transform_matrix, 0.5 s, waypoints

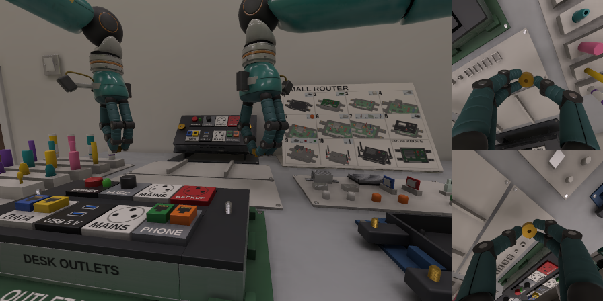R 539 -13 86, -4 -2 -100, -78 -63 4, 16, tips 0 -16 145, 12 17 146, -12 16 146. L 558 294 86, -2 -3 -100, 54 84 -4, 17, tips 0 17 145, 12 -17 146, -12 -16 146. Base. Camera 184 10 134, 98 11 -16, 11 -99 0
right matrix: 0.629 -0.776 -0.036 0.539 -0.777 -0.629 -0.020 -0.013 -0.007 0.041 -0.999 0.086; gripper: 0.016; thumb: 0.000 -0.016 0.145; index: 0.012 0.017 0.146; middle: -0.012 0.016 0.146
left matrix: -0.844 0.536 -0.018 0.558 0.536 0.844 -0.035 0.294 -0.003 -0.039 -0.999 0.086; gripper: 0.017; thumb: 0.000 0.017 0.145; index: 0.012 -0.017 0.146; middle: -0.012 -0.016 0.146
base: 0.000 0.000 0.000

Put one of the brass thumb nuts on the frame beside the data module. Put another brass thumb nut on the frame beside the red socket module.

right matrix: 0.865 -0.501 -0.023 0.427 -0.502 -0.865 -0.029 0.013 -0.005 0.037 -0.999 0.085; gripper: 0.001; thumb: 0.000 -0.005 0.141; index: 0.012 0.008 0.144; middle: -0.012 0.008 0.143
left matrix: -0.964 0.264 -0.015 0.443 0.265 0.964 -0.040 0.276 0.004 -0.043 -0.999 0.085; gripper: 0.002; thumb: 0.000 0.006 0.140; index: 0.012 -0.009 0.143; middle: -0.012 -0.008 0.143
